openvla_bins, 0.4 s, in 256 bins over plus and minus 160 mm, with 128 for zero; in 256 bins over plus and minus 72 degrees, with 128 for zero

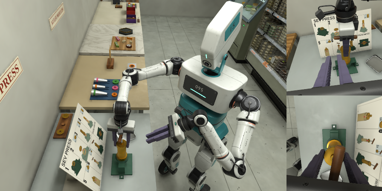R -114 256 1118, -5 77 63, -99 -11 5, 55. L 28 204 1004, -85 41 33, -1 -63 77, 17. Base. Camera 1103, 5 -77 -63

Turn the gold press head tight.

128 128 128 124 193 181 89 128 128 128 128 128 128 35 128 128 128
